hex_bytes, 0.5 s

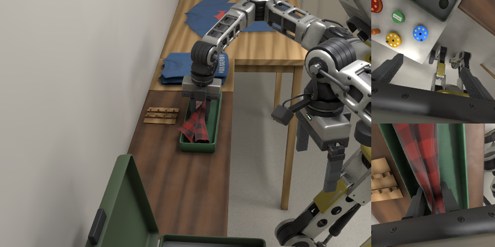R 11 779 1204, -8 100 2, 99 8 -13, 30. L 213 549 671, 0 100 0, -20 0 98, 110. Camera 808, -2 56 83, 100 4 0

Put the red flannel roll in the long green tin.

7FE8D274470E7F3801BA8800800800800800800000
